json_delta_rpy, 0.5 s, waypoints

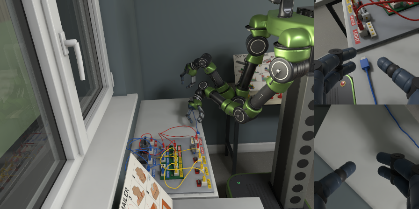R 494 -365 202, 31 -18 -93, -72 60 -35, 30, tips 0 -24 146, 12 22 146, -12 23 147. L 460 -77 75, 8 86 -51, 91 -27 -32, 30, tips 0 24 145, 12 -23 147, -12 -23 147. Base. Camera 586 1323 877, 6 -90 -44, -100 -3 -8

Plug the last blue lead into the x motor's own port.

{"right": {"position": {"x": 0.2, "y": 0.3, "z": -0.4}, "rotation": {"roll": -0.1, "pitch": 0.0, "yaw": -0.1}, "thumb": {"thumb_x": 0.0, "thumb_y": -0.5, "thumb_z": 0.1}, "index": {"index_x": 0.0, "index_y": 0.1, "index_z": 0.1}, "middle": {"middle_x": 0.0, "middle_y": 0.5, "middle_z": -0.1}}, "left": {"position": {"x": -5.9, "y": -6.2, "z": -32.7}, "rotation": {"roll": 0.4, "pitch": 0.3, "yaw": -1.4}, "thumb": {"thumb_x": 0.0, "thumb_y": 0.1, "thumb_z": 0.0}, "index": {"index_x": 0.0, "index_y": -0.1, "index_z": -0.1}, "middle": {"middle_x": 0.0, "middle_y": 0.1, "middle_z": 0.0}}}
